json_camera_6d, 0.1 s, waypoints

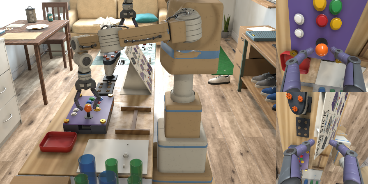R -55 -339 1703, 2 91 42, 100 -6 7, 38, tips 0 -27 146, 0 27 147. L -236 70 1362, 2 91 42, 98 -10 16, 42, tips 0 30 146, 0 -29 147. Base. Camera 749, -2 -90 -43
{"right": {"position": [-0.055, -0.339, 1.703], "rotation": [-0.092, -0.421, 0.902, 0.995, -0.059, 0.074], "gripper": 0.038, "thumb": [0.000, -0.027, 0.146], "index": [0.000, 0.027, 0.147]}, "left": {"position": [-0.236, 0.070, 1.362], "rotation": [-0.188, -0.412, 0.892, 0.982, -0.097, 0.162], "gripper": 0.042, "thumb": [0.000, 0.030, 0.146], "index": [0.000, -0.029, 0.147]}, "base": [0.000, 0.000, 0.000]}

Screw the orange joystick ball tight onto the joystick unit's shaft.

{"right": {"position": [-0.055, -0.339, 1.703], "rotation": [-0.092, -0.422, 0.902, 0.996, -0.052, 0.077], "gripper": 0.038, "thumb": [0.000, -0.027, 0.146], "index": [0.000, 0.027, 0.147]}, "left": {"position": [-0.236, 0.070, 1.362], "rotation": [-0.179, -0.413, 0.893, 0.984, -0.094, 0.153], "gripper": 0.042, "thumb": [0.000, 0.030, 0.146], "index": [0.000, -0.029, 0.147]}, "base": [0.000, 0.000, 0.000]}
